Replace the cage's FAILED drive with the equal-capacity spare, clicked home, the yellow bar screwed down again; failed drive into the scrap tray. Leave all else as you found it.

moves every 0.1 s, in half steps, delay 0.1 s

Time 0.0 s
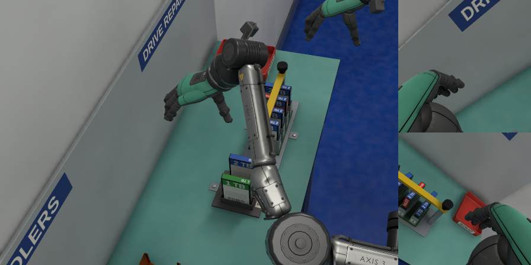C549 R562705496499600500406499534096t515488623i521606624m504606625r487607622l472604602e670656482 L480693430501600500594499467096t515512623i521394624m504394625r487393622l472396602e517681345

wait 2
Ri501500500r500489501l500498501
Ri502500500m501500500r500458494l502476507
Rm502500500r502437467l506446496
Rm502500500r503451448l507440467
Ri501500500l505464455
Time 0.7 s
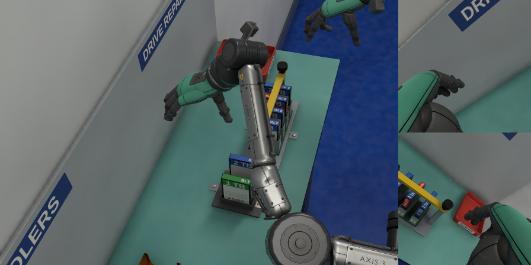C549 R562705496499600500406499534096t515488623i523606624m506606625r489542589l477548596e670656482 L480693430501600500594499467096t515512623i521394624m504394625r487393622l472396602e517681345

Rl501491466
Rl500501485
Ri500498501r500501495
R496500499500504500500t500506501i500491501m500494500 L500500492
R492500498500508500500t500511501i500486501m500488500 L500500480
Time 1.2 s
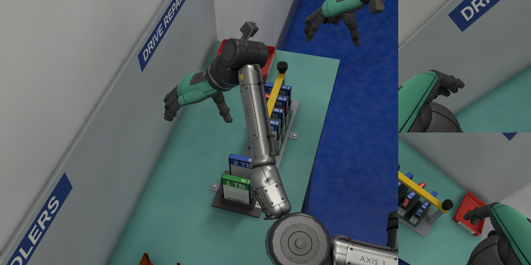C549 R562705496499600500406499535096t515489623i524601626m506605625r490540567l479539560e669656482 L480693430501600500594499467096t515512623i521394624m504394625r487393622l472396602e517681345

R482500499500516500500t500512501i500488500m500488500 L499500455
R472500499500528500500t500512500i500490500m500488500 L498498426
R464500497500536500500t500512500i500489500m500488500 L498498406
R460500496502538500500t500513500i500489500m500488500 L497500398
R458500498502538500500t500512500i500489500m500488500e438456506 L498500396e504514407
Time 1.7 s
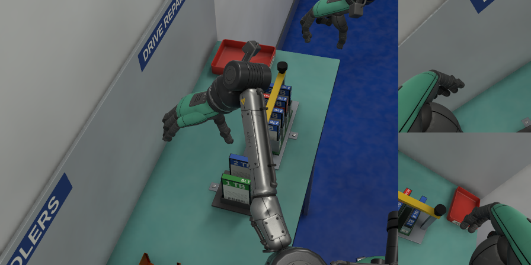C549 R555705496500600500416500554061t515508624i524583626m506586625r490540566l479539560e663651484 L480693413500600501594500467096t515512623i521394624m504394625r487393622l472396602e515684333

R459500500500538500500t500510500i500495500m500495500e433454499 L498500396
R459500500500540500500t500503500i500496500m500495500e431456497 L498500396
R460500498500540502500t500502500m500496500e429472507 L498500396
R460500498500540502500t500503499i500496499m500497499l500501499e429480509 L497498398
R460500498500538502500t501515497i499492498m500493498r500500497l501501498e427488508 L498498404
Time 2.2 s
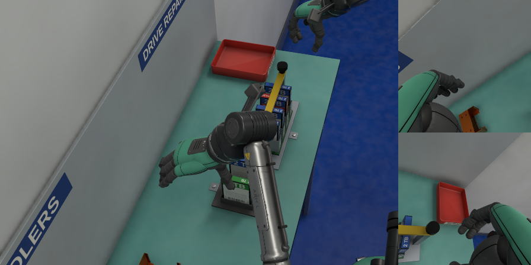C549 R544705496500600500440500580041t515518624i524574626m506575625r490540566l479539560e645641485 L479693386500600501594500467096t515512623i521394624m504394625r487393622l472396602e518688308

R462502499500538500500t500503500i500499500m500498500r500500499l500500499e427492508 L500500425
R461500501500536500500t500496501i500504501m500501501r500500501l500500501e430494505 L500500449
R469500502500530500500l500500501e442496503 L499498473
R480502500500520500500e461502503 L500500490
R490500500500512502500m500501500e479502502
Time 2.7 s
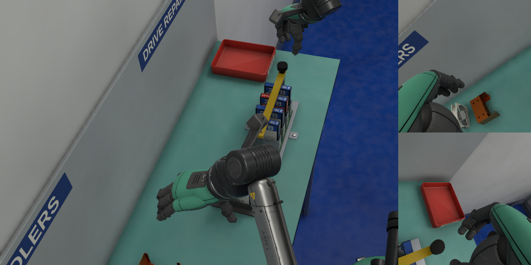C549 R535706496500600500468500595039t515520624i523574626m506574625r490540566l479539560e625638487 L479693371501600500594500467096t515512623i521394624m504394625r487393622l472396602e525689294

R496500499e492502500
Re498500500
hold
hold
R500498500500526500500e475506503
R500498500500568500500t500501500i500499500e437518510
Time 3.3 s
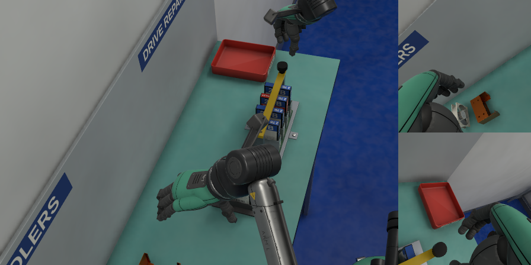C549 R534706496499600500470500595040t515519624i523574626m506574625r490540566l479539560e624638487 L479693371501600500594499467096t515512623i521394624m504394625r487393622l472396602e524689294

R500504500500574498500m500499500e430526513
R498508500500546498500e455520510
R498514502500526500500e472518509
R498518502500524500500e471512504
R498526502500530500500e464508497
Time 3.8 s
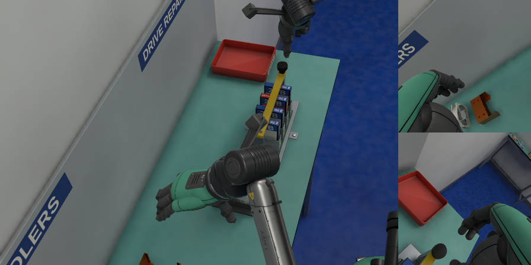C549 R533707496499600500515500599038t515520624i523573626m506573625r490540566l479539560e612643490 L478694371501600500594499467096t515512623i521394624m504394625r487393622l472396602e524690294

R496528501500534500500
R494530501500536500500
R494528501500536500500e458514494
R496530501500536500500e461526503
R496530501500536500500e467526504
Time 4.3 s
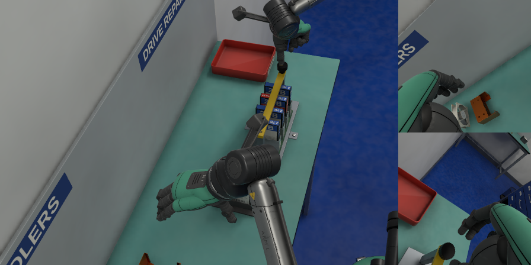C549 R532715496499600500544500590038t515520624i523573626m506573625r490540566l479539560e602645488 L479694371501600500594499467096t515512623i521394624m504394625r487393622l472396602e524689294

R496530501500530500500e469520500
R498528502500520500500i500499500
R500524500500510500500t500505500i500494500m500495500
R500518500
R500512500t500505500i500494500m500495500
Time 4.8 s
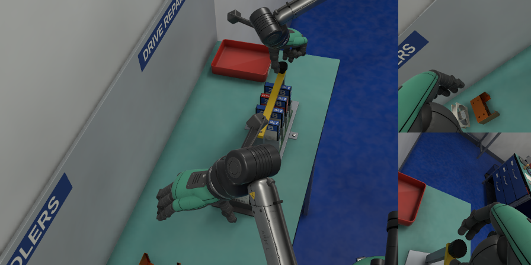C549 R531723496500600500563500578032t515523624i523570626m506571625r490540566l479539560e595651489 L479693371501600500594499467096t515512623i521394624m504394625r487393622l472396602e524689294

Rt500504500i500494500m500495500
Rt500504500i500494500m500495500
Rt499504500i500496500m500495500
Rt500499500i500499499m500495500
R500498500500472500500t500504499i500495499m500498499
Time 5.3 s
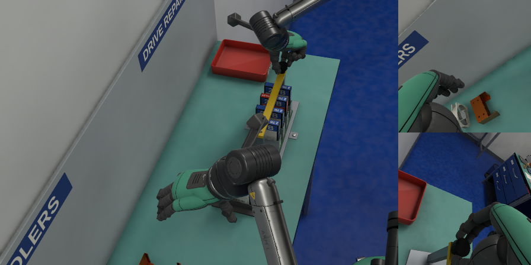C549 R531724496500600500563500578022t515527625i524564626m506564626r490540566l479539560e595651489 L479693371501600500594499467096t515512623i521394624m504394625r487393622l472396602e524689294

R500500500500430500500t501512497i499492498m500496498r500500498l500500498
R500498498500402500500t501514497i499492498r500500497l501500497
R502498498500392500500m500495498r500500497
R502500500500390500500t500515496i499492497m500494497r500500497l501501497
R500500500498390500500t500516495i498490497m500493497r500500497
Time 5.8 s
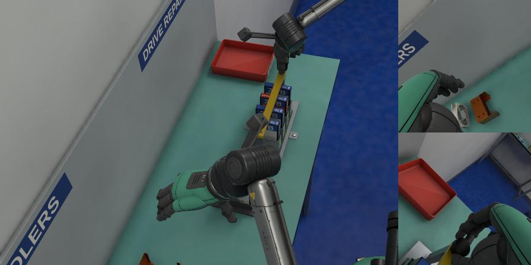C549 R531724496500600500506500600020t516528625i524563626m506563625r490540563l479539557e608650494 L479693371501600500594499467096t515512623i521394624m504394625r487393622l472396602e524689294

R500498498498392500500t500517495r500500497l500500498e605572545
R500498498500392502500r500500497l500500498
R500500498500392502500t500516495l500500498
R500500498500394500500r500501497l500501498
R500500498500396500500
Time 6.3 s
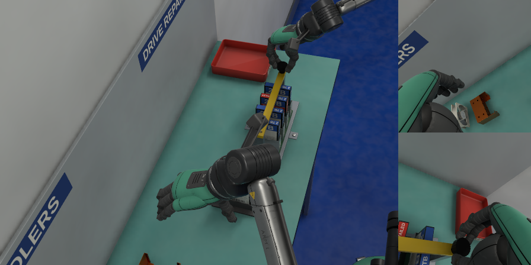C549 R531724496500600500421500561019t516529624i524563626m506563625r490540559l479540553e634669504 L479693371501600500594499467096t515512623i521394624m504394625r487393622l472396602e524690294

R500500498498398500500
R502500500498400500500r499501499l500501499
R502500500500400500500
R502500500500398500500
R502500500500396500500t502516495r500502499
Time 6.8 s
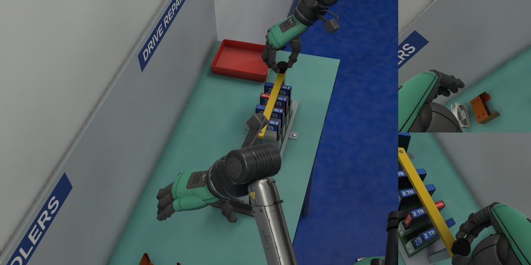C549 R531724496500600500406500465019t515529624i524563626m506563625r490541557l478542551e635675505 L479693371501600500594499467096t515512623i521394624m504394625r487393622l472396602e524690294

R502500500500392500500
R500500500500390500500
R500500500498388500500
R500498500498388500500
R502498500500390500500
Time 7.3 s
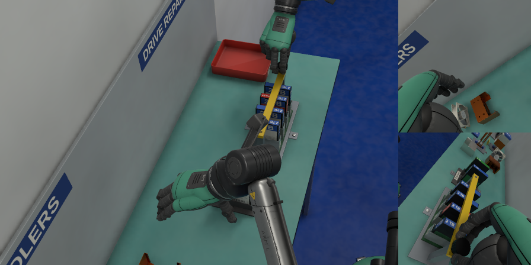C549 R531724496500600501466500406019t516529624i524563626m506563625r490543556l478542551e617667504 L479693371501600500594499467096t515512623i521394624m504394625r487393622l472396602e524690294

R502498500500390500500
R502498500500390498500
R500498500502390498500t500513496i499491497m500494497
R500498500502390500500t500511497i499492497m500495498
R502498500500390500500
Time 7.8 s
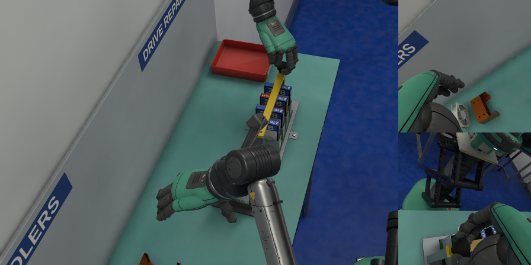C549 R531724496500600500560500420019t516529624i524563626m506563625r490543556l478542551e592667496 L479693371501600500594499467096t515512623i521394624m504394625r487393622l472396602e524690294

R500498500500400498500t500509498i499494499m500496499e470482474
R500498500500440498500t500503500i500499500m500499500
R500498500500478500500t500499500i500501500m500501500
Ri500501500
Rt500499500i500502500m500502500
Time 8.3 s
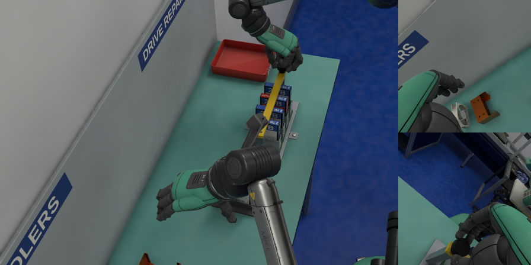C549 R531724496500600500597500475023t516527625i524565626m506565625r490543556l478542551e586664491 L479693371501600500594499467096t515512623i521394624m504394625r487393622l472396602e524689294

Rt500498500i500502500m500503500
Rt500494500i500508500m500507500r500499502l500499501
Rt499495500r500498504l500498503
Ri499504500r500499503l501497504
Ri499501499r500499506l501499505
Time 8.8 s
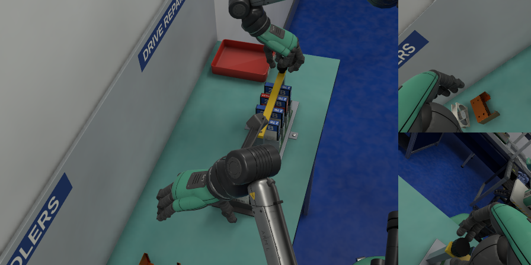C549 R531724496500600500597500475035t516521624i524572626m506572625r490541559l478540553e586664491 L479693371501600500594499467096t515512623i521394624m504394625r487393622l472396602e524689294

R502500500500510500500
R502500500502550500500r500500503l500500503
R500500500502590500500r500500502
R500498500500608500500r500500502l500500502
R502500500500612502500
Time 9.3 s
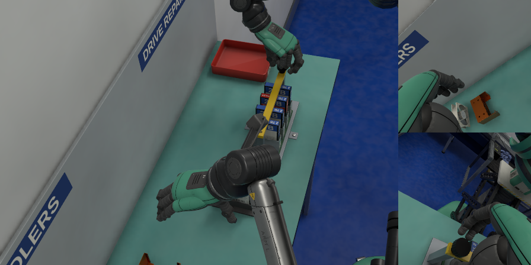C549 R531724496500600501583501445036t515521624i523573625m506572625r490541564l478539558e588665493 L479693371501600500594499467096t515512623i521394624m504394625r487393622l472396602e524689294

R502498500500612502500
R502498500500614502500r500499501e587494535
R502498498498614502500
R502500498500612502500
R500498498500612502500
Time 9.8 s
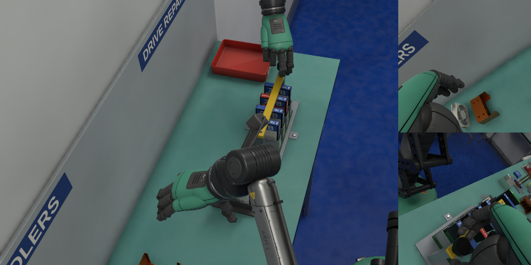C549 R531724496500600501487501401036t515521624i523573625m506572625r490540566l478539560e613666503 L479693371501600500594499467096t515512623i521394624m504394625r487393622l472396602e524690294

R500498498500612502500
R500498498500608502500
R500500498502604502500
R499498496500600502500
R499498496500596502500e544514496
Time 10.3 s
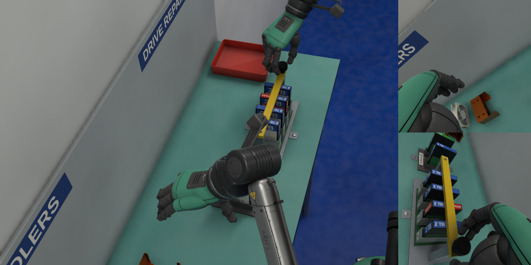C549 R532724497501600501415501447036t515521624i523573625m506572625r490540566l478539560e633671505 L479693371501600500594499467096t515512623i521394624m504394625r487393622l472396602e524689294

R498498498500594500500
R500498500500594500500
R500498500502594500500
R500498500502598500500e466440485
R500498500500602500500
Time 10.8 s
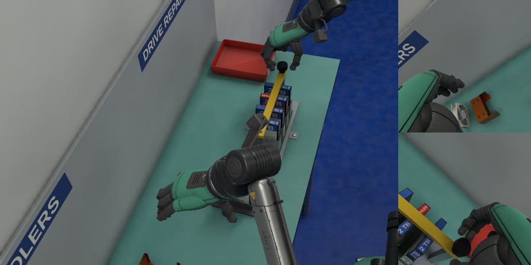C549 R532724496500600501407500537036t515521624i523573625m506572625r490540566l478539560e636662501 L479693371501600500594499467096t515512623i521394624m504394625r487393622l472396602e524690294

R500500502500608500500
R498498502502610500500
R498498500502612500500
R498498500500614500500e394478471
R500500500500614500500e401514487
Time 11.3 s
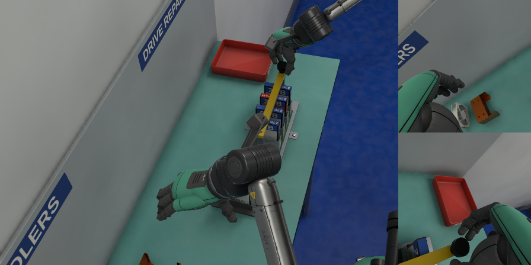C549 R531723496500600501479499598036t515521624i523573625m506572625r490540566l478539560e612647492 L479693371501600500594499467096t515512623i521394624m504394625r487393622l472396602e524690294

R500502502500612500500e411526489
R500502500500612500500e417530486
R500498500500612500500t500503500i500499500m500498500
R502498500500612500500t500506500i500496500m500495500
R502500500500608500500m500495500
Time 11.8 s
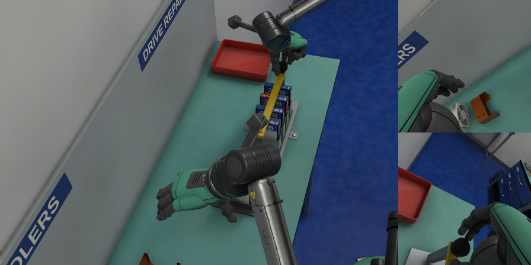C549 R531723496500600501572500569034t515522624i523572625m506571625r490540566l478539560e592653488 L479693371501600500594499467096t515512623i521394624m504394625r487393622l472396602e524689294

R500500500500572500500t500505500i500496500m500495500
R500500502500528500500t500504500i500496500m500495500
Rt500505500i500496500m500495500
Rt500500499i500496501m501500500
Rt500500499i500496500
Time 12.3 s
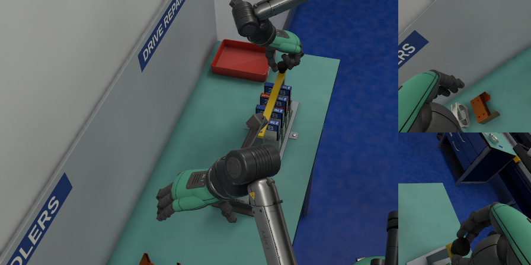C549 R531724496500600500594500533023t515527625i523566625m506565626r490540566l478539560e588655487 L479693371501600500594499467096t515512623i521394624m504394625r487393622l472396602e524689294

Rt500505499i500500499m500497499
R500498500500480500500t501512498i500498499m499493498r500501498l501500498
R500498500500438500500t501515497i499496499m499492498r500500497
R502498500500404500500i499495499r500500497l501500497e547484519
R502498500500390500500t501514496m500492497r500500497
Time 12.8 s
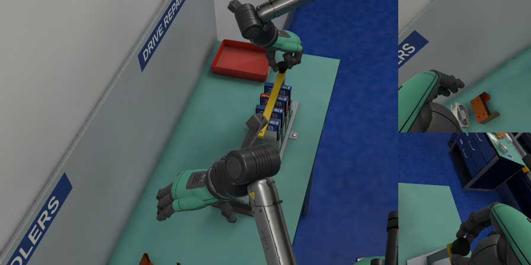C549 R531724496500600500586500551021t515529624i524565625m506564626r490540565l479539558e590654487 L479694371501600500594499467096t515512623i521394624m504394625r487393622l472396602e524689294

R502500500498388500500t501516495i499494498r500500497l500500498
R502500500498388500500t501518495i499493498m500491496r500500497l500500498
R502500500500388500500r500500497l500500498
R500500500500388500500t500518495r500500497l500501498
R500500500498388500500r500501497l500501498
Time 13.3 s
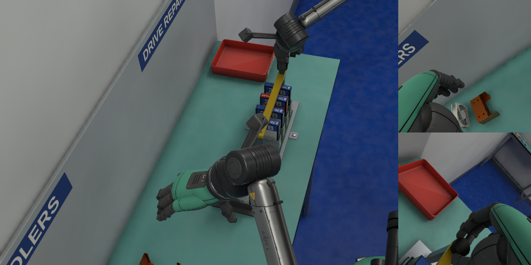C549 R531724496500600501493499600020t516529625i523564625m506563625r490540560l479540554e615654498 L479693371501600500594499467096t515512623i521394624m504394625r487393622l472396602e524689294

R500500500498388500500
R500500500500388502500l500501498
R500500498500390502500r499501499
R500500498500394500500
R500500500500396500500
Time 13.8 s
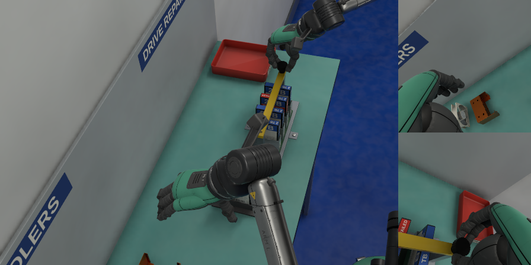C549 R531723496500600500412500548020t515529625i523564625m506564626r490541557l478541551e638676505 L479693371501600500594499467096t515512623i521394624m504394625r487393622l472396602e524690294

R500500500500396500500t500517495r500502499
R500500498500398500500e493506503
R500502500500400500500
R500502500500400500500
R500500500500398500500
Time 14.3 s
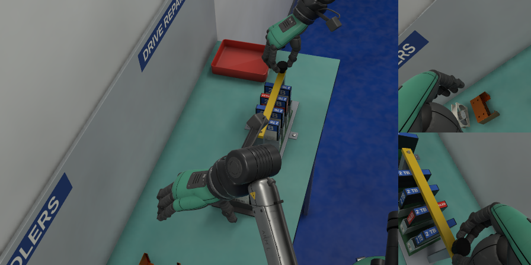C549 R531723496500600500409500460020t515529625i523564625m506564625r490543556l478541551e634676506 L479693371501600500594499467096t515512623i521394624m504394625r487393622l472396602e524690294

R500500500500394500500
R500500500498390500500
R500500500498388500500
R500500498500386500500
R500500498500386500500
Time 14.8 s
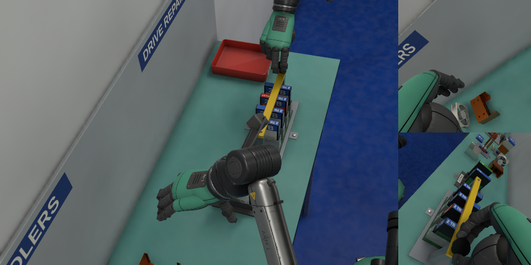C549 R531723497499600500481500402020t515529625i523564625m506564625r490543556l478541551e610668502 L479693371501600500594499467096t515512623i521394624m504394625r487393622l472396602e524689294

R500500498500386498500
R500500498502386498500
R500498498502386498500
R502498498502386498500
R502498500503388496500t500517495e460478466
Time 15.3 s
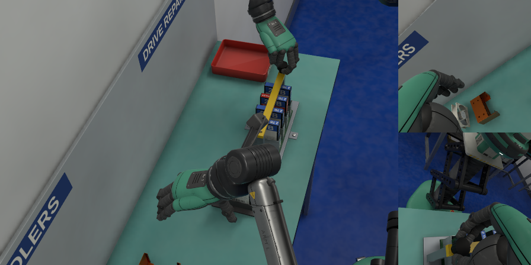C549 R531723496498600499574501432020t515529625i523564625m506564625r490543556l478541551e589666494 L479693371501600500594499467096t515512623i521394624m504394625r487393622l472396602e524690294

R502498500503414496500t500508498i500497499m500496499
R502498498503458496500t500499500i500501500m500501500
R502498500502488498500
Rt499499500i500502500m500502500
Rt499498500i500502500m500502500
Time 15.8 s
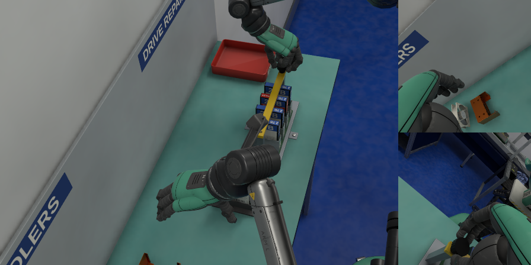C549 R531723496500600499597500475023t516527625i524566625m506565626r490543556l478541551e586664491 L479693371501600500594499467096t515512623i521394624m504394625r487393622l472396602e524690294

Rt499497500i500503500m500503500
Rt499493500i500506500m500506500r500500503l500499503
Rt500495500i500504500r500499504
Rt500498500r500496505l501497504
Rr500498505l501499505
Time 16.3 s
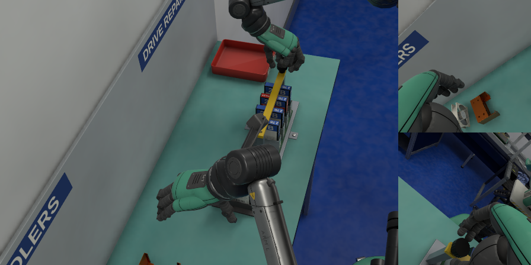C549 R531723496500600500597500475035t515521625i524572625m506571626r490543559l478540554e586664491 L479693371501600500594499467096t515512623i521394624m504394625r487393622l472396602e524690294

R500500500500528500500r500500504
R500500500500572502500r500501503l500501503
R502500500500602502500r500500502l500500502
R502500500500612500500
R502498500500614500500r500499501e563498533
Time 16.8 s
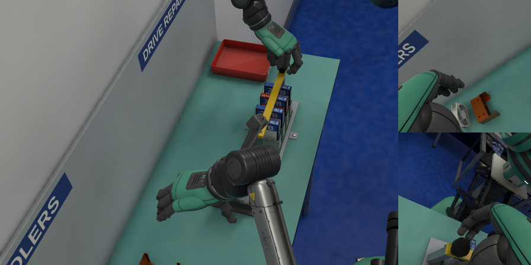C549 R531724496500600501571501430036t515521625i524572625m506572626r490541565l478539559e592666495 L479693371501600500594499467096t515512623i521394624m504394625r487393622l472396602e524690294

R502498500500612500500
R500498500500612502500
R500500500500614502500
R502498498500614502500
R502498498500612502500
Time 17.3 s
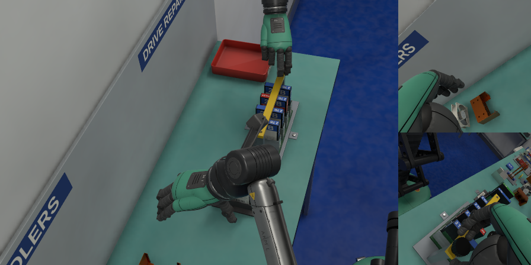C549 R531724497501600501477501403036t515521625i524572625m506572626r490540566l478539560e616666503 L479693371501600500594499467096t515512623i521394624m504394625r487393622l472396602e524690294

R502498498500610502500
R500500498502606502500
R499498496502602502500
R499498496500596502500e556516497
R498498498500594502500
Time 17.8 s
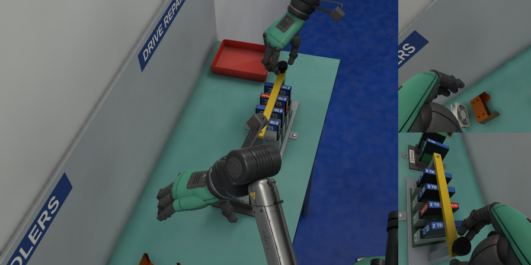C549 R532724497500600501411501455036t515521625i524572625m506572626r490540566l478539560e635673505 L479693371501600500594499467096t515512623i521394624m504394625r487393622l472396602e524690294

R498498500500592500500e515452485
R500498500500592500500
R500498500500594500500e477432481
R500498500500598500500e456448485
R500498502502604500500
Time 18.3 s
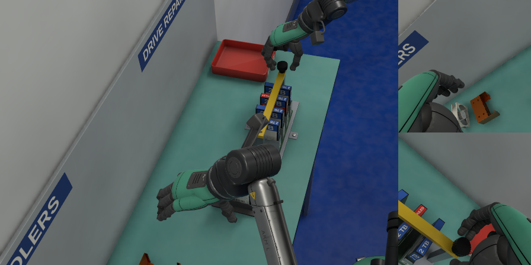C549 R532723496500600500407500536036t515521625i524572625m506572626r490540566l478539560e638662501 L479693371501600500594499467096t515512623i521394624m504394625r487393622l472396602e524690294

R500500502502608500500
R498498500502612500500
R498498498500612500500e393462465
R498498498500612500500e399504485
R500500500500614500500e405530494
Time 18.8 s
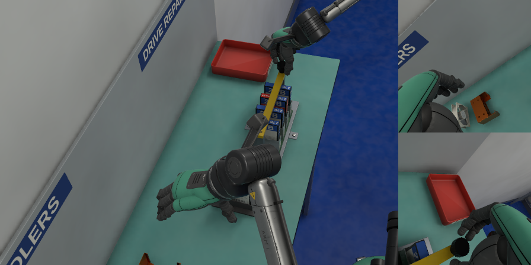C549 R531723496500600501477499597036t515521625i524572625m506572626r490540566l478539560e615646493 L479693371501600500594499467096t515512623i521394624m504394625r487393622l472396602e524689294

R502502502500614500500
R500500502500612500500
R500498500500612500500t500506499i500496500m501495499
R500498498500612500500t500507499i500495500
R500500500500596500500t500506500i500495500m500495500
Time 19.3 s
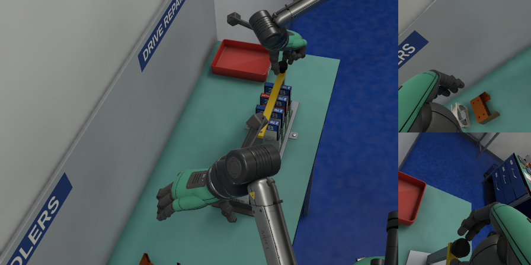C549 R531723496500600501571500570033t515522625i524571625m506571625r490540566l478539560e593651488 L479693371501600500594499467096t515512623i521394624m504394625r487393622l472396602e524690294

R500500502500554500500i500495500m500496500
R502500502t500499500i500495500m500496500
Ri500499500m500498500
Rt501507498i500498499m500498499l500500499
R500500500500482502500t502515496i499496498m500496498r500500497l501500497e509500508
